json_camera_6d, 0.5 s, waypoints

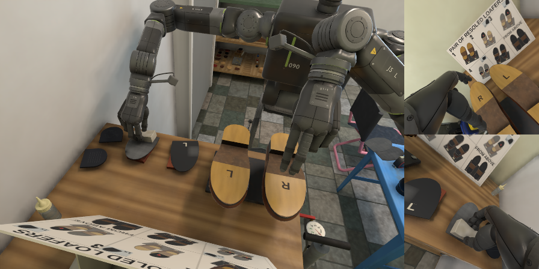R -199 -1 768, -4 71 70, -27 67 -69, 18, tips 15 28 126, 24 61 125, 7 60 125, -9 41 65, -21 39 58. L 184 25 482, -4 71 70, 36 -64 68, 96, tips 15 12 123, 23 -106 124, 6 -106 125, -10 -40 66, -21 -39 60. Base. Camera 578, 4 -71 -70
{"right": {"position": [-0.199, -0.001, 0.768], "rotation": [0.961, 0.220, -0.165, -0.272, 0.666, -0.695], "gripper": 0.018, "thumb": [0.015, 0.028, 0.126], "index": [0.024, 0.061, 0.125], "middle": [0.007, 0.060, 0.125], "ring": [-0.009, 0.041, 0.065], "little": [-0.021, 0.039, 0.058]}, "left": {"position": [0.184, 0.025, 0.482], "rotation": [-0.933, -0.278, 0.229, 0.358, -0.643, 0.677], "gripper": 0.096, "thumb": [0.015, 0.012, 0.123], "index": [0.023, -0.106, 0.124], "middle": [0.006, -0.106, 0.125], "ring": [-0.010, -0.040, 0.066], "little": [-0.021, -0.039, 0.060]}, "base": [0.000, 0.000, 0.000]}

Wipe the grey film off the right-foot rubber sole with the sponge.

{"right": {"position": [-0.177, 0.005, 0.766], "rotation": [0.961, 0.222, -0.165, -0.273, 0.667, -0.694], "gripper": 0.003, "thumb": [0.015, 0.033, 0.125], "index": [0.024, 0.059, 0.125], "middle": [0.006, 0.058, 0.125], "ring": [-0.010, 0.041, 0.065], "little": [-0.021, 0.039, 0.058]}, "left": {"position": [0.183, 0.025, 0.482], "rotation": [-0.933, -0.278, 0.230, 0.358, -0.643, 0.676], "gripper": 0.096, "thumb": [0.015, 0.012, 0.123], "index": [0.023, -0.106, 0.124], "middle": [0.006, -0.106, 0.125], "ring": [-0.010, -0.040, 0.066], "little": [-0.021, -0.039, 0.061]}, "base": [0.000, 0.000, 0.000]}
